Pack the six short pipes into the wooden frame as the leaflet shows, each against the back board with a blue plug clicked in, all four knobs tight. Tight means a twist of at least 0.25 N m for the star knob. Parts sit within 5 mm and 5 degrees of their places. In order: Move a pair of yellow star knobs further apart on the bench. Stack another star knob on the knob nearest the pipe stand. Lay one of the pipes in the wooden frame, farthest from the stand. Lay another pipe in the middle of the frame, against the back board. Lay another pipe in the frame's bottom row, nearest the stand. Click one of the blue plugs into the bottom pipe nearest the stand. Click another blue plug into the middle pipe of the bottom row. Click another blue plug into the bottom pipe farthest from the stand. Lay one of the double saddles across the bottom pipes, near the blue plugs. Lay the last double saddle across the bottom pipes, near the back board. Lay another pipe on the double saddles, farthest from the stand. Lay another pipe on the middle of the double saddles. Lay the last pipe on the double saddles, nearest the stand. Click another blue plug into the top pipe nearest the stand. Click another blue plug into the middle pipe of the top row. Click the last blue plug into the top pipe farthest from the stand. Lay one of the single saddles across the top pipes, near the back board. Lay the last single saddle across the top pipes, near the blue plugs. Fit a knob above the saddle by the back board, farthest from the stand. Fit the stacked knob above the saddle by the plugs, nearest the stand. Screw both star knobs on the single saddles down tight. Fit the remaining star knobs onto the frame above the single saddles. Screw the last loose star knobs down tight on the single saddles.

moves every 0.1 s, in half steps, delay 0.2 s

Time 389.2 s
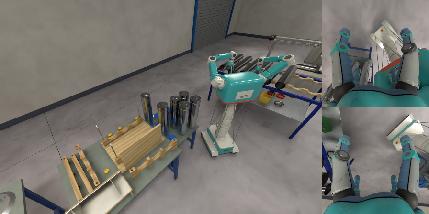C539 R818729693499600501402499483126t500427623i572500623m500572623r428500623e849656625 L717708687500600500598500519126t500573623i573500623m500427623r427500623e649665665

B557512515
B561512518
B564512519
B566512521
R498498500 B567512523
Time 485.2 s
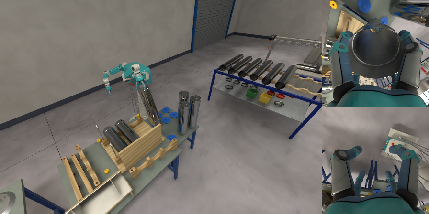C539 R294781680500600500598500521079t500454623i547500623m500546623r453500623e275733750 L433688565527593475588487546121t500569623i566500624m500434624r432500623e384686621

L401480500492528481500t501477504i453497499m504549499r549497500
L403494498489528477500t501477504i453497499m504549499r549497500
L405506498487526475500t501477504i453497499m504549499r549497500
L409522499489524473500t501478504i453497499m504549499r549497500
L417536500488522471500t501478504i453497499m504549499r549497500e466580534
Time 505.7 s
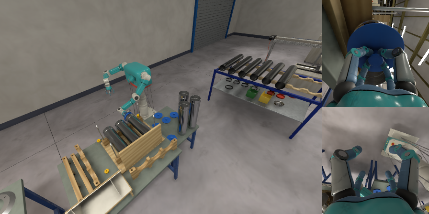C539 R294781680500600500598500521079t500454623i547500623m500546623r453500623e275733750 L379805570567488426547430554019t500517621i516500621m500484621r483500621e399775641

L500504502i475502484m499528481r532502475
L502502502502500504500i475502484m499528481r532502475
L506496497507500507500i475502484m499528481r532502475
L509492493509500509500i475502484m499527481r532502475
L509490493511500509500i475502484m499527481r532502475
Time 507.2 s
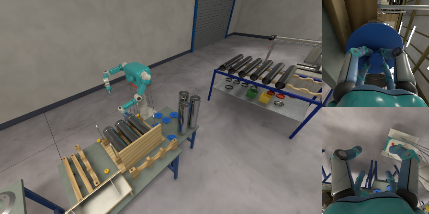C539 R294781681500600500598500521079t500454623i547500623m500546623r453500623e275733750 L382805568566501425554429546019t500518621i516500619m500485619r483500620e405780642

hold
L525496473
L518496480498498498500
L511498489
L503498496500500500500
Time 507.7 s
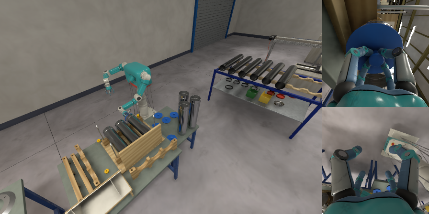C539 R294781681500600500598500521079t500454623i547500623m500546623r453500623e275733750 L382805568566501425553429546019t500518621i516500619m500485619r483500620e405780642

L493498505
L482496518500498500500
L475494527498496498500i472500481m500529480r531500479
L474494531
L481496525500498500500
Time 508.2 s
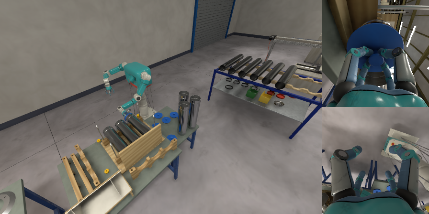C539 R294781680500600500598500521079t500454623i547500623m500546623r453500623e275733750 L378805571567500426553429547019t500517621i516500620m500485621r483500621e402779644

hold
Lt500479487m500529478r531500477
L502498502
hold
L504496500496500497500
L507496495489498491500
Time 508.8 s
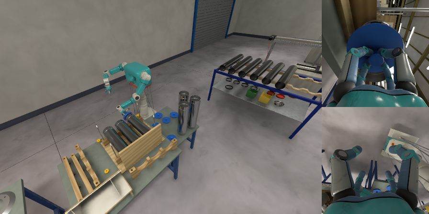C539 R294781680500600500598500521079t500454623i547500623m500546623r453500623e275733750 L376805574567500426552429547019t500517621i516500620m500485620r483500621e399777645

L511496493486498488500
L511496491486498488500
L513496490489500491500
L515496488
L513500490
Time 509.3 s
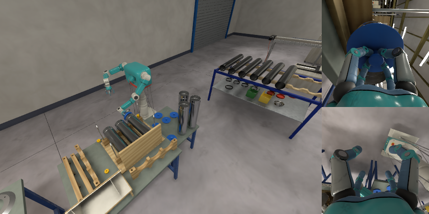C539 R294781680500600500598500521079t500454623i547500623m500546623r453500623e275733750 L378804572567485428545430556019t500517621i516500620m500485620r483500621e395773641

L506504497
L500506502
L500506502
L502502498502498504500
L505496495507500507500
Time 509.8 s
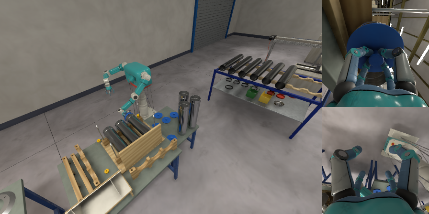C539 R294781680500600500598500521079t500454623i547500623m500546623r453500623e275733750 L380806571567485428545430556019t500517621i516500620m500485620r483500621e394771640

L507490493511500509500
L511488495511500511500
L511490493507500507500
L513492490t500480488m499530478
L515494488
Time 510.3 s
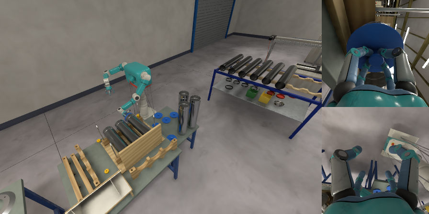C539 R294781680500600500598500521079t500454623i547500623m500546623r453500623e275733750 L381805569568496427550430551019t500517621i516500620m500485620r483500621e402778641

L514496486
L514494486
L518494482
L520494479
L520494479t500479487m500529480r530500479
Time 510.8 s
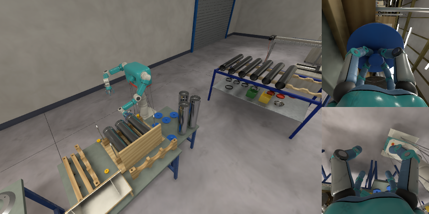C539 R294781680500600500598500521079t500454623i547500623m500546623r453500623e275733750 L383805567568497427550429550019t500517621i516500620m500485620r483500621e404779641

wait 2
L511494491
L504496500
L499496504
L495496509
L491496511
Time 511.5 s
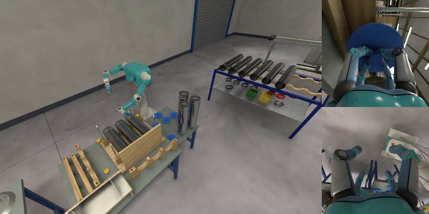C539 R294781680500600500598500521079t500454623i547500623m500546623r453500623e275733750 L383805567568496427550429550019t500517621i516500620m500485620r483500621e404778641

L492496513
hold
hold
hold
L506496497
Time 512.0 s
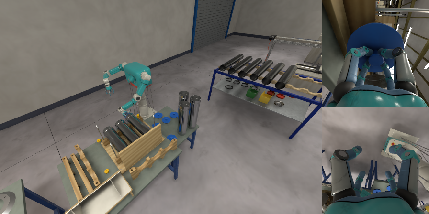C539 R294781680500600500598500521079t500454623i547500623m500546623r453500623e275733750 L382805568568496427550429550019t500517621i516500620m500485620r483500621e403778641

L511496493
L515496488
L516496486
hold
L509496493
hold
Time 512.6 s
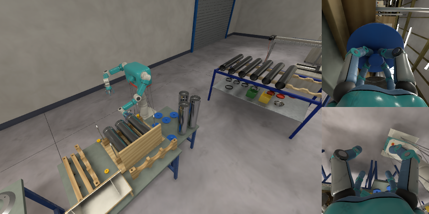C539 R294781680500600500598500521079t500454623i547500623m500546623r453500623e275733750 L383805567568496427550429550019t500517621i516500620m500485620r483500621e404779641

hold
L507496495t500489494i485500492m500516491r517500491
L506496499t500500499i499500500m500501500r501500500
L504496501t500501500i501500500m500499500r499500500
L502496504t500502500i502500500m500498500r498500500
L500496504t500503500i503500500m500497500r497500500
L497498506t500509501i509500501m500491501r491500501
L488498516t500518502i519500502m500478501r481500501
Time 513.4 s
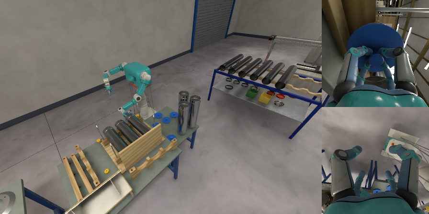C539 R294781680500600500598500521079t500454623i547500623m500546623r453500623e275733750 L383805567568496427550429550025t500520621i518500621m500481621r480500622e404778641

L479496525t500521501i523500502m500476501r478500501
L475496529t500516501m500482501
L479498527i511500500
L488498516i505500500
hold
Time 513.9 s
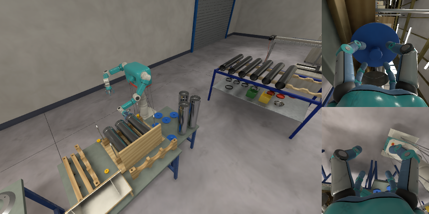C539 R294781680500600500598500521079t500454623i547500623m500546623r453500623e275733750 L378805573568496427550429550071t500542623i540500623m500458623r458500623e400777643

hold
hold
B504500500
B514500500
B527500500
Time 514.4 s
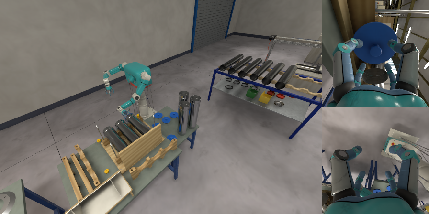C539 R294781680500600500598500521079t500454623i547500623m500546623r453500623e274733750 L377805574568496427550429550074t500544623i544500623m500456623r456500623e399777643

B540500500
B549500500
B554500499
B557500499
B554500499
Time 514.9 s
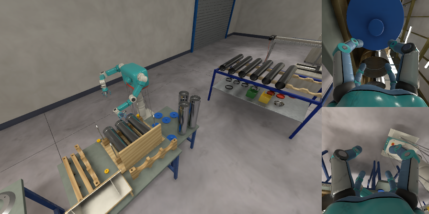C539 R279781667500600500598500521079t500454623i547500623m500546623r453500623e257733735 L362805560568496427550429550074t500544623i544500623m500456623r456500623e382777628

B547500499
B537500499
B523500499
hold
hold
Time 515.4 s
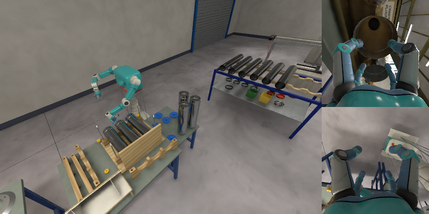C539 R260781650500600500598500521079t500454623i547500623m500546623r453500623e241733720 L343805544568496427550429550074t500544623i544500623m500456623r456500623e365777613

hold
hold
hold
hold
hold
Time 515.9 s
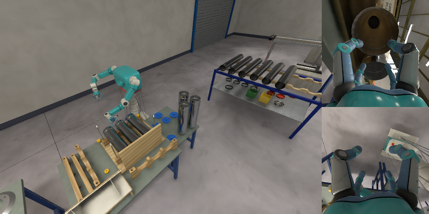C539 R259781650500600500598500520079t500454623i547500623m500546623r453500623e240733720 L342805543568496427550429550074t500544623i544500623m500456623r456500623e364777613

hold
L512496513500508502500
L522492528503518506500
L524486531503526512500
L517478526504528516500
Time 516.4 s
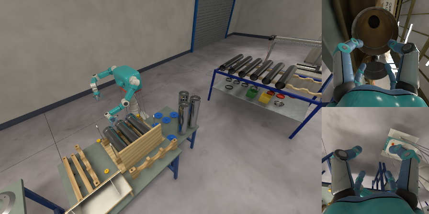C539 R260781650500600500598500521079t500454623i547500623m500546623r453500623e241733720 L344805545565498424553430548074t500544623i544500623m500456623r456500623e373783617

L515474522506528517500
L515472522506530519500
L519472524504530520500
L519470526504528520500
L522468528505528522500
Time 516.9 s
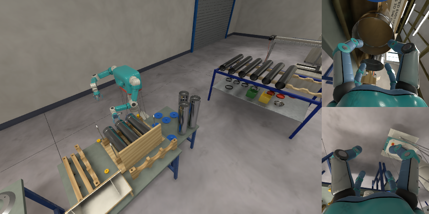C539 R260781650500600500598500521079t500454623i547500623m500546623r453500623e241733720 L348800552538513409576439523074t500544623i544500623m500456623r456500623e395793628

L524468529505528522500
L530468535504528520500
L537470540504530520500
L548474548504528520500
L558476559504526520500
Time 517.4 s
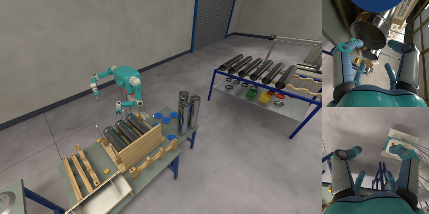C539 R260781650500600500598500521079t500454623i547500623m500546623r453500623e241733720 L354793560512523403589453499074t500544623i544500623m500456623r456500623e417795638

L568486564504522516500
L577498565505514509500e617456550
L584508556506506503500
L586514546506502497500
L591520533505496495500
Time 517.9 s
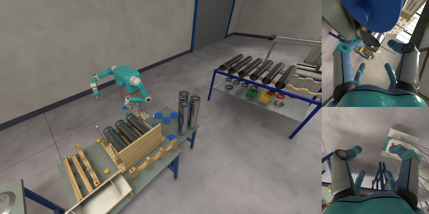C539 R260781650500600500598500521079t500454623i547500623m500546623r453500623e241733720 L372790576489529405592467479074t500544623i544500623m500456623r456500623e448785651

L595524520505490493500
L598524510505488491500
L597522502507488491500e558438515
L598522496511488493500
L598522492513486492500
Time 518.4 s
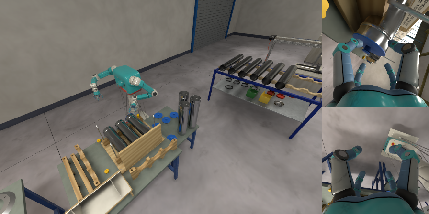C539 R260781650500600500598500520079t500454623i547500623m500546623r453500623e241733720 L401797583498536407591462484074t500544623i544500623m500456623r456500623e468768661

L596524490517486492500
L596526490519484492500
L596530490523484493500
L591536489526484495500
L583542490528484495500
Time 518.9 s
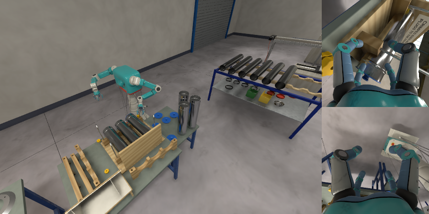C539 R260781650500600500598500521079t500454623i547500623m500546623r453500623e241733720 L428805581514551415590458490074t500544623i544500623m500456623r456500623e479752661

L579548490532482496500
L569552491532484498500
L559556491532484500500
L549558488534486502500
L541556487533486504500
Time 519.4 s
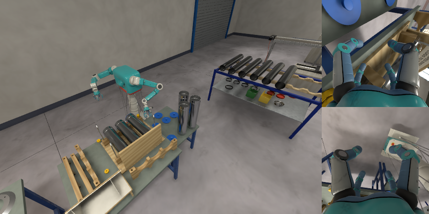C539 R260781650500600500598500521079t500454623i547500623m500546623r453500623e241733720 L448818579526570433590458491074t500544623i544500623m500456623r456500623e484745652

L534552486533488508500
L529550486534488512500
L525546489532490514500
L525542493530490516500
L524534497530490518500
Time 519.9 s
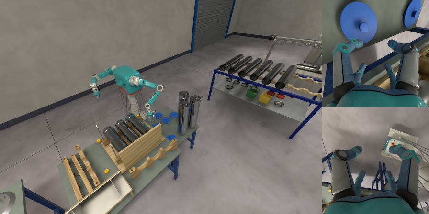C539 R260781650500600500598500520079t500454623i547500623m500546623r453500623e241733720 L459834576527588462594467491074t500544623i544500623m500456623r456500623e485743636

L522530501531492520500
L523526503527492523500
L523520505525492525500
L521514507523494521500
L519510508518494518500
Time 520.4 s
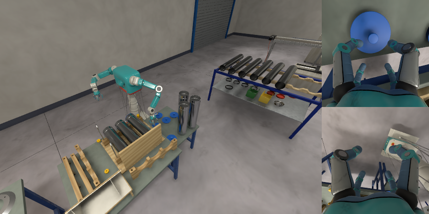C539 R260781650500600500598500520079t500454623i547500623m500546623r453500623e241733720 L465844576511599489599488493074t500544623i544500623m500456623r456500623e484737623

L511504505510496513500
hold
hold
hold
hold
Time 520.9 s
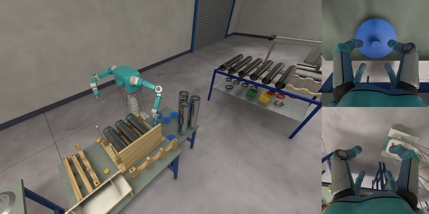C539 R260781650500600500598500520079t500454623i547500623m500546623r453500623e241733720 L468846577500600500600500496074t500544623i544500623m500456623r456500623e483736621

hold
hold
L498498502
hold
hold
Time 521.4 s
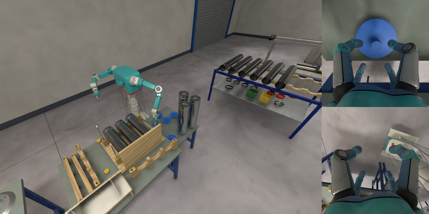C539 R260781650500600500598500520079t500454623i547500623m500546623r453500623e241733720 L467846578500600500600500496074t500544623i544500623m500456623r456500623e483736621

hold
L506528501t500492500i492500500m500508500r508500500
L513556504t500488500i488500500m500512500r512500500
L508560503t500488500i488500500m500512500r512500500
L504550501t500487500i488500500m500512500r512500500
L502530500t500487500i488500500m500512500r512500500
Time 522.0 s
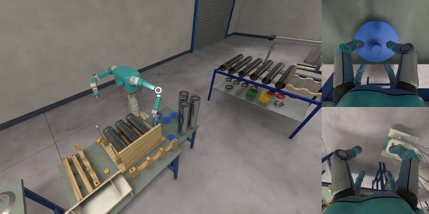C539 R260781650500600500598500520079t500454623i547500623m500546623r453500623e241733720 L469854578500600500600500496058t500535623i536500623m500464623r464500623e481745621

L500508500t500487500i488500500m500512500r512500500
Lt500487500i488500500m500513500r512500500
Lt500494500i488500500m500513500r512500500
Lt500494500i494500500m500506500r505500500
Lt500499499i494500499m500500499r500500499
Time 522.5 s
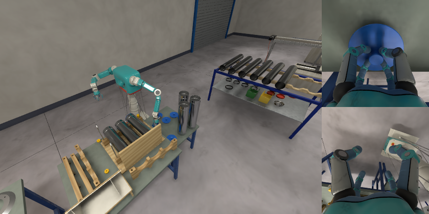C539 R260781650500600500598500520079t500454623i547500623m500546623r453500623e241733720 L469859578500600500600500496023t500517624i518500624m500481624r480500624e479748621

Lt500487494i486500492m500517491r516500492
Lt500479487i475500483m500529481r528500482
Lt500481489i477500485m500528483r527500484
Lt500480488i476500484m500529482r528500483
Li476500485
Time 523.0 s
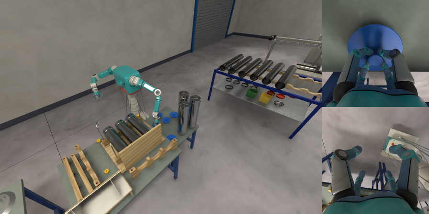C539 R260781650500600500598500520079t500454623i547500623m500546623r453500623e241733720 L469859578500600500600500496019t500515623i515500623m500482623r482500623e479748621

hold
L500494502
L493472509
L482450520500502504500
L462452547499506508500
L442468568498508512500
L431480577498508514500
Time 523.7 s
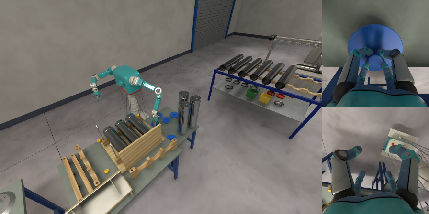C539 R260781650500600500598500521079t500454623i547500623m500546623r453500623e241733720 L463851586496600499600504493019t500515623i515500623m500482623r482500623e483740624

L429486577498508514500e511502553
L429488575498508512500e507510560
L429488575498508512500e503512560
L427488574495508511500
L426486572493508511500
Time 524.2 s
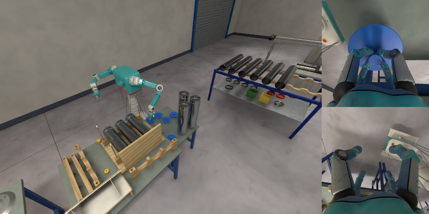C539 R260781650500600500598500521079t500454623i547500623m500546623r453500623e241733720 L444848604485599498598515486019t500515623i515500623m500482623r482500623e486740639

L422482566493506511500m499529482
L419480564493504509500m499529482
L416478557491504507500m499529482
L411474547491504505500m498529482e463544575
L407470530488504503500m498529482
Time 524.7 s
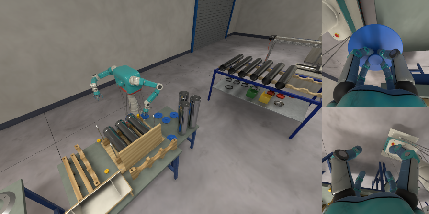C539 R260781650500600500598500520079t500454623i547500623m500546623r453500623e241733720 L419843624475597491595522478019t500515623i515500623m500482623r482500623e482747659

L405468512484502502500m498529482
L406466491482500502500m498529482
L408464473482500500500m498529482
L414464456480500498500i476499485m498529483
L419464446480498498500i476499485m498529483e431572493
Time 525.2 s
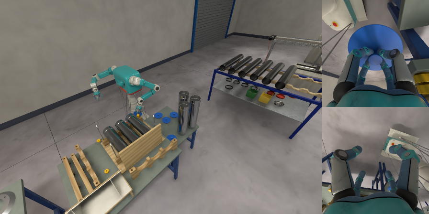C539 R260781650500600500598500521079t500454623i547500623m500546623r453500623e241733720 L393834622474594476594519473019t500515623i515500623m500482623r482500623e468763672

L422464441479498497500i476499485m498529482e425572483
L428464436479498495500i476499485m498529482r528499483e424570471
L431466432477496493500i476499485m498529482r528499483
L433466430477494493500i476499485m498529482r527499483
L436466425476494489500i476499485m498529482r527499483
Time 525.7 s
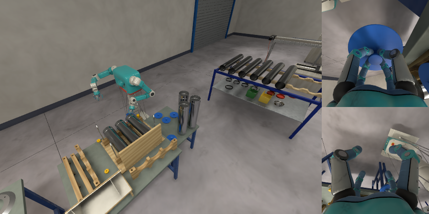C539 R260781650500600500598500521079t500454623i547500623m500546623r453500623e241733720 L372825603479588457596509473019t500515623i515500623m500482623r482500623e447783665

L442470423474492485500t499480488i476499485m498529482r527499483
L446472422472490483500t499480488i476499485m498529482r527499483
L450474422471490481500t499480488i476499485m497529482r527499483
L454478425473488479500t499480488i476499485m497529482r527499483
L459480432475486477500t499480488i476499485m497529482r527499483
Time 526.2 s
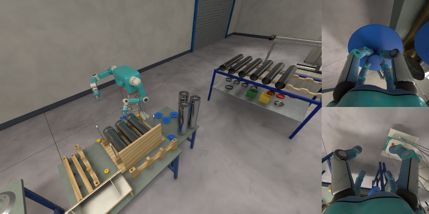C539 R260781650500600500598500520079t500454623i547500623m500546623r453500623e241733720 L358818583494577437597490480019t500515623i515500623m500482623r482500623e423794649

L464482440475486477500t499480488i476499485m497529482r527499483
L467484444477486477500t499480488i476499485m497529482r527499483
L468486450477486477500t499480488i476499485m497529482r527499483
L468486456477486475500t499480488i476499485m497529482r527499483
L469486462479486474500t499480488i476499485m497529482r527499483
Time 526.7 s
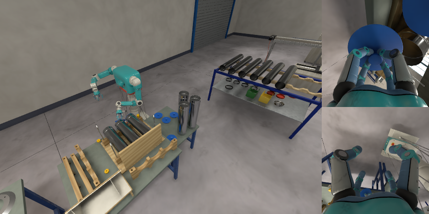C539 R260781650500600500598500520079t500454623i547500623m500546623r453500623e241733720 L348813564522556420593463500019t500515623i515500623m500482623r482500623e403795635

L469486464481486474500t499480488i476499485m497529482r527499483
L470488469481484474500t499480488i476499485m497529482r527499483
L470490473481484474500t499480488i476499485m497529482r527499483
L471490477481486474500t499480488i476499485m497529482r527499483
L475488479480488472500t499480488i476499485m497529482r527499483
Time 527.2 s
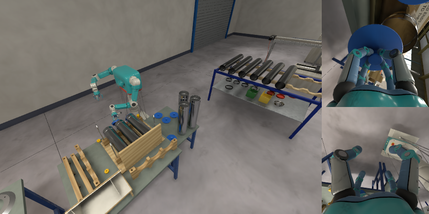C539 R260781650500600500598500520079t500454623i547500623m500546623r453500623e241733720 L340810555544534417581444520019t500515623i515500623m500482623r482500623e385790624

L478488483482488472500t499480488i476499485m497529482r527499483
L480486486483488474500t499480488i476499485m497529482r527499483
L485486490485488476500t499480488i476499485m497529482r527499483
L489486491489492479500t499480488i476499485m497529482r527499483
L495490495495496489500t499480488i476499485m497529482r528499483
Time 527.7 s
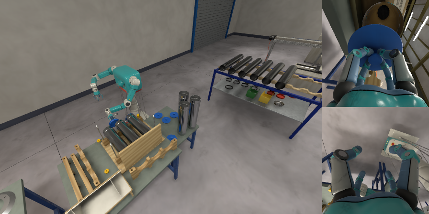C539 R260781650500600500598500520079t500454623i547500623m500546623r453500623e241733720 L335806550559505419561431539019t500515623i515500623m500482623r482500623e368781616

L500496500t499480488i476499485m497529482r528499483
Lt499480488i476499485m497529482r528499483
Lt499480488i477499485m496529482r528499483
Lt499480488i477499485m496529482r528499483
Lt499480488i477499485m496529482r528499483
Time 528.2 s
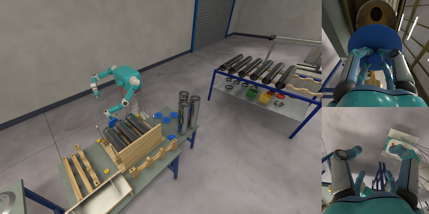C539 R260781650500600500598500521079t500454623i547500623m500546623r453500623e241733720 L334805550560500420556429542019t500515623i515500623m500482623r482500623e365778615

Lt499480488i476499486m496529482r528499483
L504496500t499480488i477499486m496529482r528499483
Lt499480488i477499486m496529482r528499483
L502496502498500500500t499480488i477498486m496529482r528499483
Lt499480488i477498486m496529482r528499483
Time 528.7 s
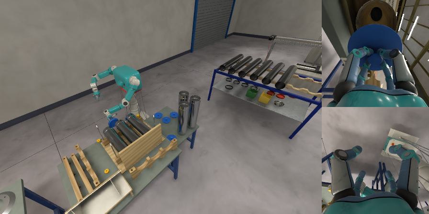C539 R260781650500600500598500521079t500454623i547500623m500546623r453500623e241733720 L334805550560501420556429542019t500515623i515500623m500482623r482500623e366778615

Lt499480488i477498486m496529482r528499483
Lt499480488i477498486m496529482r528498483 B497500502
Lt499480488i477498486m496529482r528498483 B489500506
Lt499480489i477498486m496529482r528498483 B484500510
Lt499480488i477498486m496529481r528498483 B487500508
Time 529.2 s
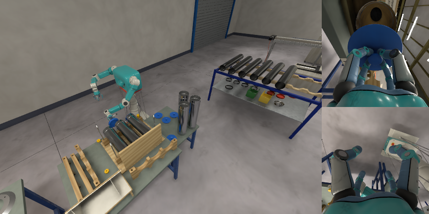C539 R261781650500600500598500521079t500454623i547500623m500546623r453500623e242733720 L336805551561500421556429543019t500515623i515500623m500482623r482500623e368778617

Lt499480488i477498486m496529481r528498483
Lt499480488i477498486m496529481r528498483
Lt499480488i477498486m496529482r528498483
Lt499480488i477498486m496529482r528498483
Lt499480488i477498486m496529481r528498483
